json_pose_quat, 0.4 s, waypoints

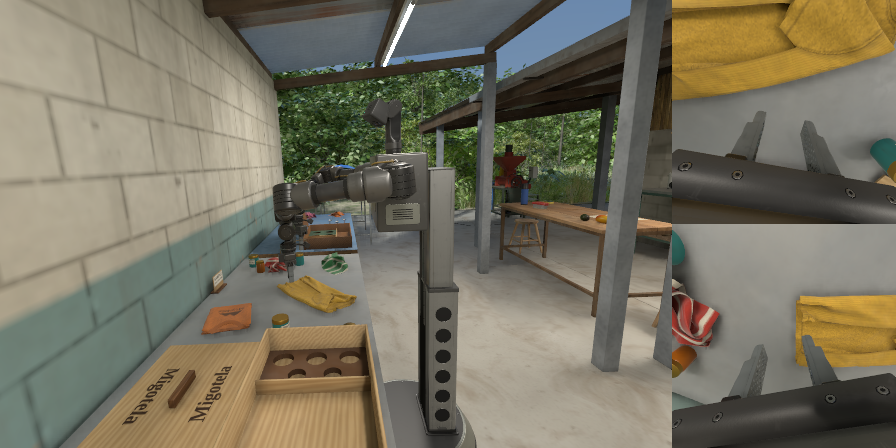R 519 -342 172, 4 5 -100, -79 61 0, 43. L 499 -25 122, 0 0 -100, -30 95 0, 43. Base. Camera 213 1268 602, 6 -98 -19, -100 -5 -5
{"right": {"position": [0.519, -0.342, 0.172], "rotation": [0.028, -0.439, 0.898, 0.014], "gripper": 0.043}, "left": {"position": [0.499, -0.025, 0.122], "rotation": [0.001, 0.152, -0.988, 0.000], "gripper": 0.043}, "base": [0.000, 0.000, 0.000]}

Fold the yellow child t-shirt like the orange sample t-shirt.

{"right": {"position": [0.525, -0.333, 0.172], "rotation": [0.028, -0.449, 0.893, 0.014]}, "left": {"position": [0.499, -0.017, 0.122], "rotation": [-0.002, 0.159, -0.987, 0.000]}, "base": [0.000, 0.000, -0.027]}
